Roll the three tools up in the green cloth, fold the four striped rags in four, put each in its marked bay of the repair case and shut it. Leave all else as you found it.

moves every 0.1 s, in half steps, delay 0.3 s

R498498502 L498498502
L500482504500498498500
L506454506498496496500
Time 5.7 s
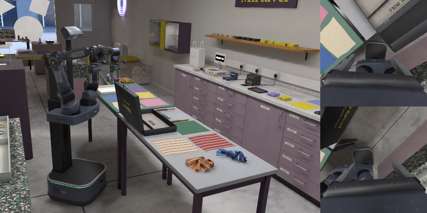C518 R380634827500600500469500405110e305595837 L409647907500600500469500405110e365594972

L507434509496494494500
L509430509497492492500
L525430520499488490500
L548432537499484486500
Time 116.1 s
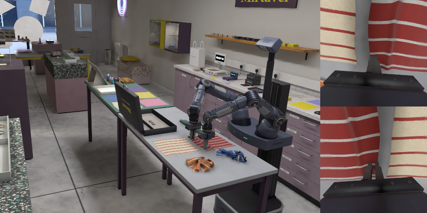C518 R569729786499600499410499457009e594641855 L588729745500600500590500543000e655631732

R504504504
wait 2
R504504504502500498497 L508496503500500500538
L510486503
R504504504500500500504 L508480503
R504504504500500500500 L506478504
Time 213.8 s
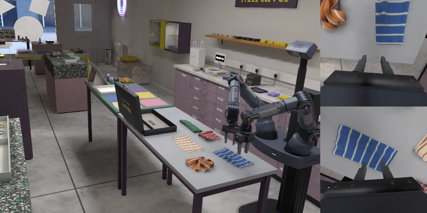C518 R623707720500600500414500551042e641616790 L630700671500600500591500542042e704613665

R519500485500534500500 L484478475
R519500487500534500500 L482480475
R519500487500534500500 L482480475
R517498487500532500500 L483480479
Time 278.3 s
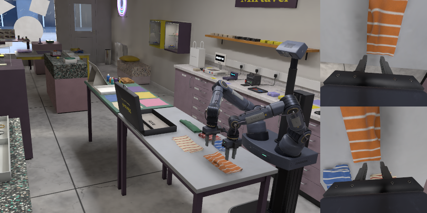C518 R588706714500600500410500457038e612628785 L611706665500600500590500543038e683617656

hold
hold
hold
L502498502 B500494500
R502498500 B500483500
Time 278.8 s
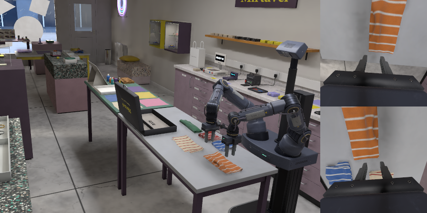C518 R587702714500600500410500457038e614626786 L610702665500600500590500543038e684616657

B500470500
B500459500
B500449500
L502498502 B500442500
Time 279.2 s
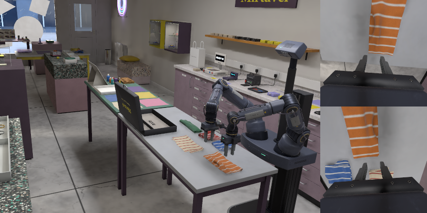C518 R586702715499600501410500457038e613626788 L609702667500600500590500543038e683616660

B500437500
B500435500
B500432500
B500434500
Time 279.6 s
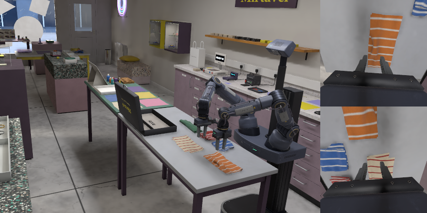C518 R576702738500600500410500457038e604626807 L599702689500600500590500543038e674616678

B500438500
B500446500
B500454500
B500464500
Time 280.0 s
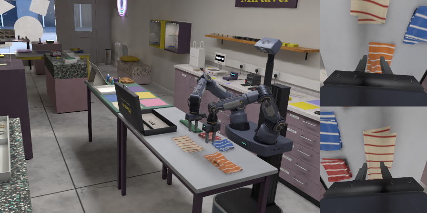C518 R564702763500600500410500457038e592626832 L587702714500600500590500543038e662616704

B500476500
B500488500
hold
hold
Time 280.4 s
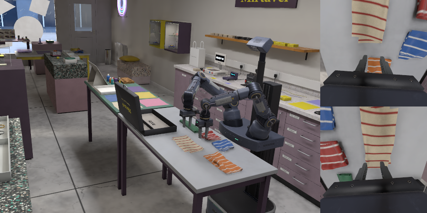C518 R556702780500600500410500457038e583626850 L579702731500600500590500543038e653616722

hold
hold
hold
hold
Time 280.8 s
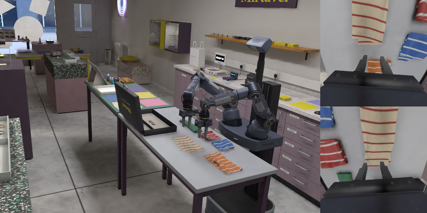C518 R555702780500600500410500457038e582626852 L578702731500600500590500543038e652616724

hold
R479508521 L478508504
R455518543 L455518511
R442524552 L443524514
R449522549 L447522512
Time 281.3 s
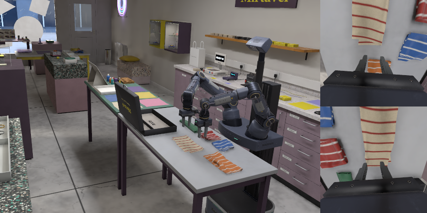C518 R555702781500600500410500457038e582626853 L578702732500600500590500543038e652616724

R470514530 L467512508
R489504511 L490504501
R502498500500500500500
hold
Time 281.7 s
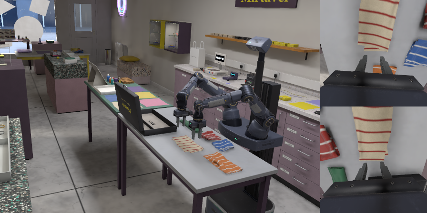C518 R545706790500600500410500457038e580629858 L567706734500600500590500543038e642623726

hold
R500502502 L498500502500492500500
R500508502500502500500 L496504502500482500500
R498512502 L492506503500472500500
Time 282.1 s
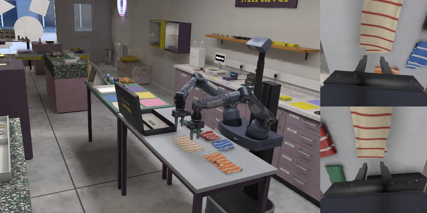C518 R543707791500600500410500457038e580629858 L566707734500600500590500543038e641624727

R496516502500502500500 L488508503500466500500
R496516504500502500500 L488508503500464500500
R496516504500502500500 L488508503500464500500
R496516504500502500500 L488508503500464500500
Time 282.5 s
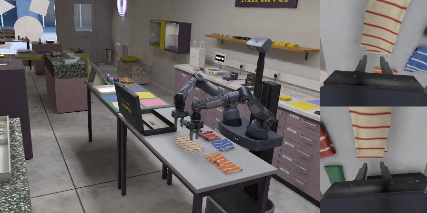C518 R543709791500600500409500458038e579630858 L565708734500600500585500553038e639624728

R496516504 L490508503500464500500
R496516504500502502500 L490508503500464500500
R496516504500504502500 L488508503500464502500
R498516504 L488508503500464502500
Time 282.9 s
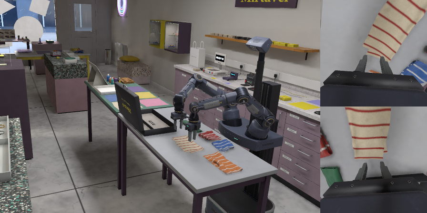C518 R541712792500600500409500459038e578632858 L562710735500600500568500574038e636626730

R498516502 L490510503500464500500
R498518502 L488510503500464500500
R498518502500502500500 L488510503500464500500
R500516502 L490510501500464500500
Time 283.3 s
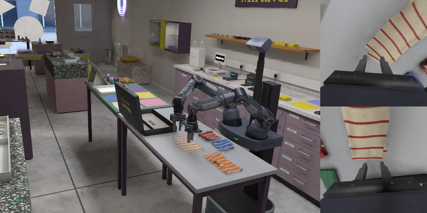C518 R540716793500600500408500461038e577633858 L559712736500600500546500589038e634628733

R500516502e490518501 L490512501500464500500
R500518502e490518501 L490512503500464502500
R500518502 L490514503500464502500
R502516500 L492516503500464500500
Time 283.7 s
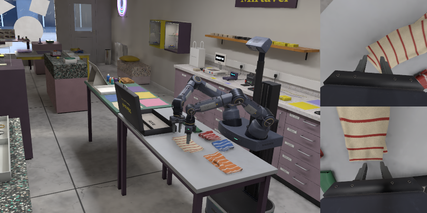C518 R539720793500600500408500462038e576635857 L556714736500600500521500598038e630630735

R502516500 L492518501500464500500
R502518500 L492520503500464500500
R502518500 L492526501500464500500
R502516500 L494532504500472500500
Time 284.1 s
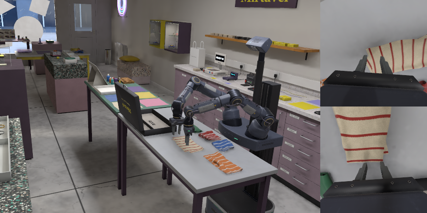C518 R539724793500600500408500462038e575638858 L553718737500600500494500600038e628632737

R502512500 L496538502500480500500
R502510500 L498536500
R502508500 L502530500500496502500
L502518500
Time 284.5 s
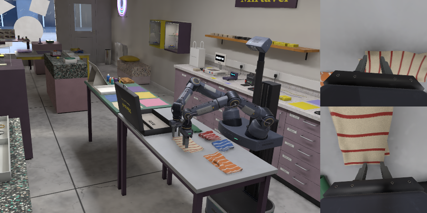C518 R539728793500600500408500462038e574640857 L551722737500600500472500596038e625636739

hold
hold
hold
L499506510
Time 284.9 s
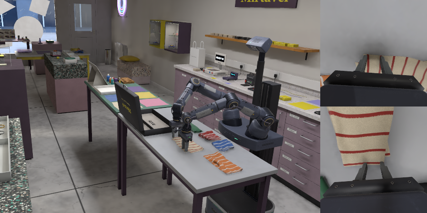C518 R539729793500600500408500462038e574640857 L551729737499600500465500594038e623639740

L497506518
L494506524
L495506522
L497506514
hold
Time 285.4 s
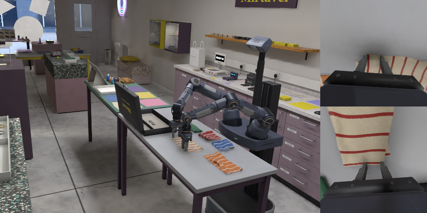C518 R539729793500600500408500462038e574640857 L550729739499600500465500594038e623639740

L504506504
hold
hold
hold
R502506500500500500494 L504506502500502498494
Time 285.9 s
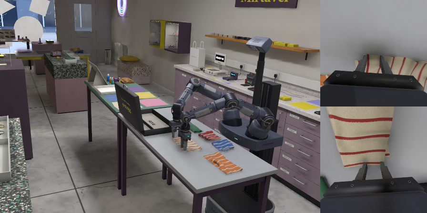C518 R539729793500600500408500462038e574640857 L549729741499600500465500594038e622640742

hold
hold
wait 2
R502506502500500500494 L504506500500500500494
hold
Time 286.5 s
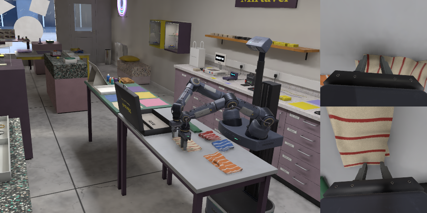C518 R539729793500600500408500462037e574640857 L549729742500600500465500594036e622640742

R502506502500500500494 L504506500500500500494
hold
R502506500502502500494 L504506500500500498494
hold
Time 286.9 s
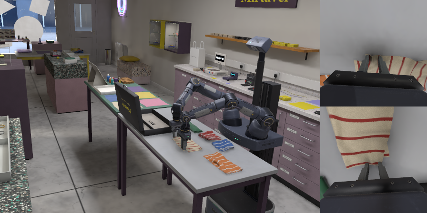C518 R539729793500600500408500462026e574640857 L549729742499600500465500594026e622639742

R502506500500500500495 L504506500500502500495
hold
R504506502500500500497 L504506500500500500497
hold
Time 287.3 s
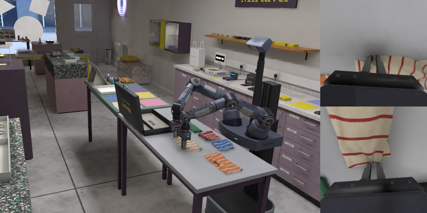C518 R539729793500600500407500463015e574640857 L549729742500600500465500594015e622640742

R502506500500500500497 L504506502500500498497
R502506500
hold
hold
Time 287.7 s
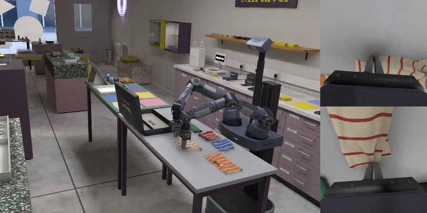C518 R539729793500600500407500462005e574640857 L549729742499600500465500594006e622639742

hold
R502506502502500500504 L504506502500502500504
hold
hold
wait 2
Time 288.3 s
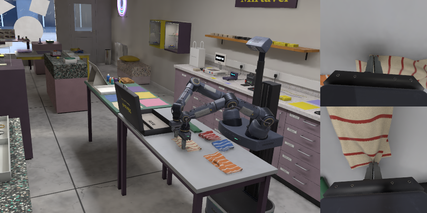C518 R539729793500600500407500463002e574640857 L549729742500600500465500594002e622640742

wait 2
R504498500500498500492 L508490503502498498492
R508490501 L512474503
R512476501500496500500 L514454501500498500500
R514466501500496500500 L518442503500496502500
R516464501500496500500 L526438506500496500500
R518466503500496500500 L532444506500496500500e528462494
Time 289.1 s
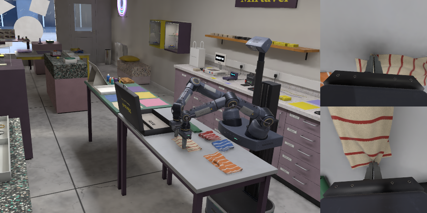C518 R539728793500600500408500462002e574640857 L550727742500600500464500593002e623638742

R522470503500496500500 L537450511500494500500e532460494
R524472506500496500500 L541454513500494500500e534458496
R528474508500496500500 L545458517500496498500
R528476508500496500500 L549464517500496498500
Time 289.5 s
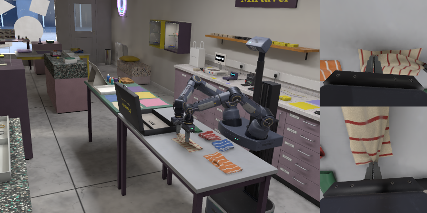C518 R543721794500600500409500459002e576635859 L555714743499600500462500592002e628629741

R530478508 L553470520500494500500
R531480510500496498500 L555474522500494500500
R533484510 L557480524
R533488510 L557486524500498498500
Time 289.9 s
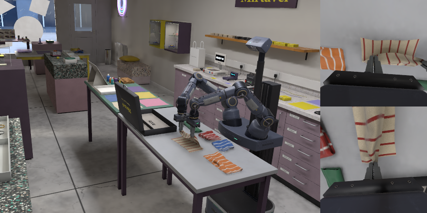C518 R548716795500600500410500457002e579630862 L565706746500600500458500591002e636619741

R529488510500498500500 L553490522500496500500
R525490510 L545494517
R522492507 L535494514500498500500
R518496505 L527496512
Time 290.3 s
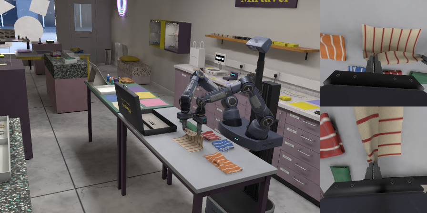C518 R555713797500600500411500455002e582626864 L576702751500600500456500590002e646611742

R510496503 L518496507
hold
hold
hold
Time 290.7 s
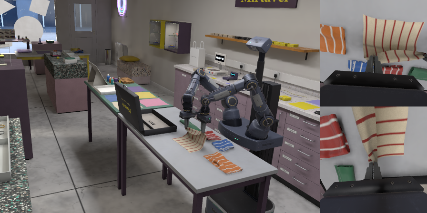C518 R558712798501600500411500455002e584624866 L582701754500600500455500589002e651606742

R502500500500498502500
Re496506502
R498500500500500504500 L498504498498498502500
R492504495497500508500 L492514495494498504500
R485508489493500514500 L487524491489500507500
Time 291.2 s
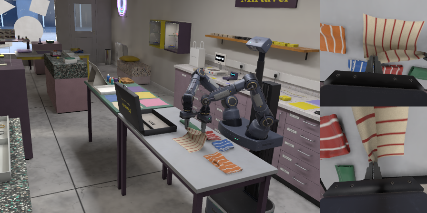C518 R558711798500600500411500454002e584623867 L583701754500600500455500589002e652606742

R479510485491500517500 L479528485487500509500
R475512484491500519500 L471528480485498509500
R473512484491500519500 L465526480485498509500
R471512482491500519500 L463524479485500509500
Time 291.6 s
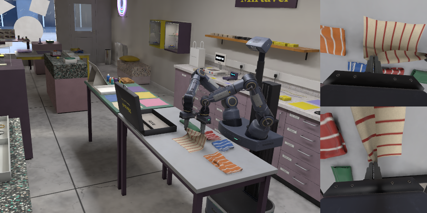C518 R557712798496600498411496454002e584624867 L582703753498600497454501589002e650607744

R471512482491500517500 L465522480485498507500
R471512482493498516500 L465522480486498505500
R473512484493498516500 L465524480486498503500
R473512484493500516500 L467526480486498503500
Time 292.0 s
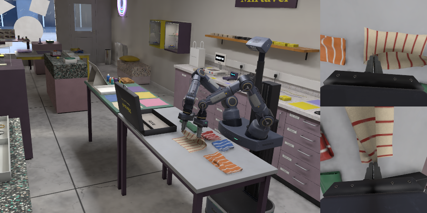C518 R551715794483598492413481455002e584623866 L575709749492599488453507588002e645610747

R475514484493500516500 L469526480486498501500
R475514484493500514500 L469524482488498499500
R475512484493500514500e489514489 L473524484490498499500
R477510486493500512500 L475522484490498499500
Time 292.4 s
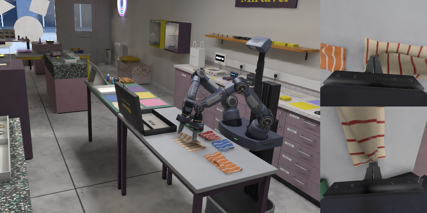C518 R544718790471595486416468456002e583624863 L566715745489596476452516586002e637614751

R483512489495500510500 L477520486490498499500
R489510491 L485516489494498498500
R496510498502500496500 L494514496502500496500
R502514502507500486500 L500512500512502495500
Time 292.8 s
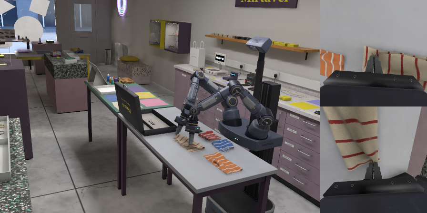C518 R539721787462591482419458458002e581626861 L560721741490594469451523584002e630621754

R504518504509500481500 L502514504517502493500
R504518502511500479500 L502516502518502493500
R504514502512500477500 L502514502520502493500
R504512502512500475500 L502512502522502496500
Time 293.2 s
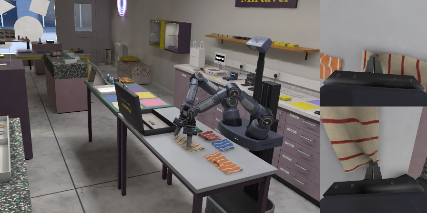C518 R537724786465592483418461458002e580629859 L557724740493595470451523584002e627625753

R504508502512500475500 L502510502520502495500
R504506502512500477500 L502508502518502497500
R504504500509500481500 L502504500518500497500
R504504500509500483500 L502502500516500497500
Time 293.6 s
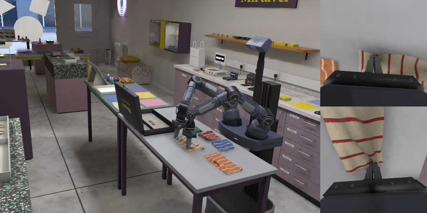C518 R537728787481598491413479455002e576636857 L557727740497599484453513587002e626629746

R504504502507500486500 L502502500512500499500
R504504502505500490500 L502502500508500499500
L502502500504500500500
hold
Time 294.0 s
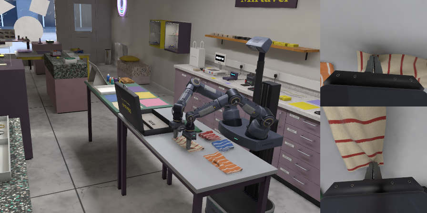C518 R537729787496600498411495454002e573641853 L557729740499600497454503589002e627632740

hold
R500504500502500500537 L507502490500500500537
R498504500 L511502481
L514502475
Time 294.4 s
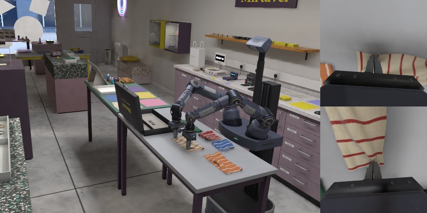C518 R537729787500600499411500454002e573643852 L557729740500600500454500589002e627633739

R498504500 L514502475
L509502483
L507502492
hold
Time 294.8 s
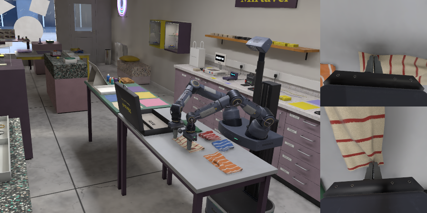C518 R537729787501600500411501454002e573643851 L558729738500600501454499589006e628633737

hold
hold
R500478502500502502500 L502488498
R502452500500506502500 L504472496
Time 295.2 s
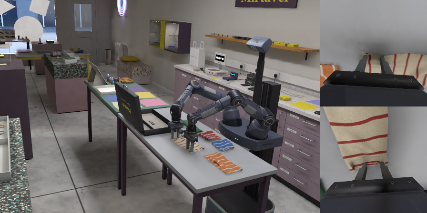C518 R537729787501600500411501454039e573644851 L559729736500600501454499589039e629632736

R509440493500516502500 L510454495
R517446487500528500500 L517448489
R517458485500536500500e509482489 L525450480500502500500
R517466485502538500500e509488489 L532458472
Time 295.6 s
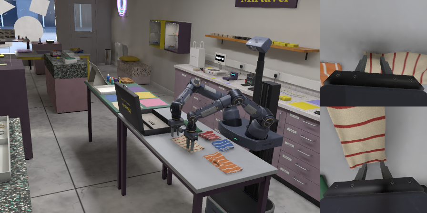C518 R537723786500600500410500457039e574641852 L560725735500600500454500589039e629631736

R517472485500536500500 L538464469
R517472483500536500500 L540468465498502500500
R517476483500536500500 L543470463
R517480483500536500500 L540472465500502500500
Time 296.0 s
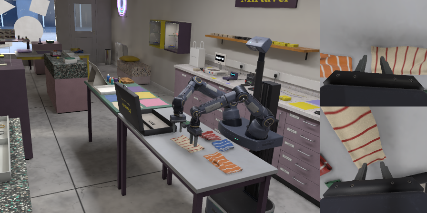C518 R540714783500600500402500481039e576636850 L565716730500600500455499589039e635624734

R517482483500536500500 L542474465
R517484481500536500500 L545476463500502498500e536484476
R517486481500534500500 L545480463
R517488479500536500500 L543484463500502500500
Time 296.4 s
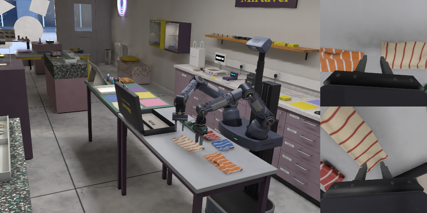C518 R543710780500600500400500508039e579633848 L573710722499600500456500590039e644618730

R519492479500536500500 L545490461
R519494479500534500500 L545494461
R518496477500536500500 L547500461
R518498475500538500500 L547502461
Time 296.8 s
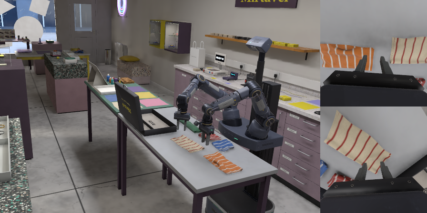C518 R547707775500600500406500534039e581630844 L582706714500600500458500591039e652614726

R518502475500536500500e503506478 L547504461
R520502477500536500500e503506480 L547504463
R520504477500536500500 L547504463
R520502475500536502500 L547506461
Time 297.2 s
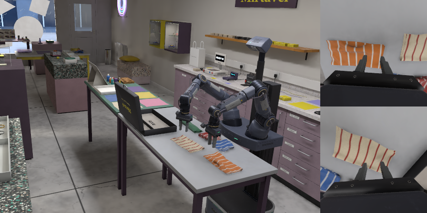C518 R550707770500600500418500557039e583629839 L592706706500600500458500591039e659612723

R515502479500532500500 L542504465
R513502483500526500500 L536504472
R511502487500522500500 L528502478
R511500489498516500500 L521500483
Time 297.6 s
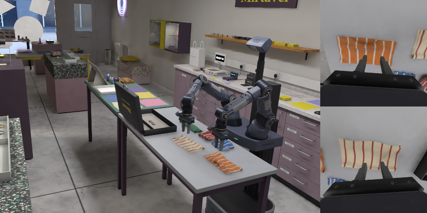C518 R554708764500600500436500576039e584629835 L601707697500600500457500591039e665611721

R506500496498510500500 L513500491
L506498498
R500498502
hold
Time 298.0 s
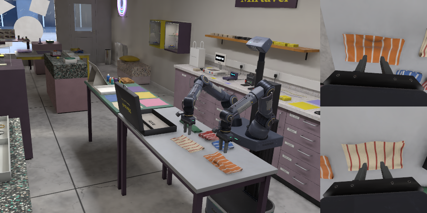C518 R556708761500600500448500585039e585629831 L606708692500600500458500591039e669610720

hold
hold
hold
R502498504 L500498504
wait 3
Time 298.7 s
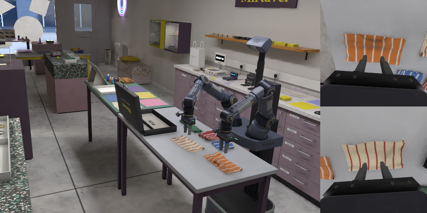C518 R556708761500600500448500586039e586629831 L607708692500600500457500591039e669610720

R502516504500500500511 L502516502500500500511
R504534506500502500500 L504534504
R503552508 L504552506
R503560508500504500500 L504558504
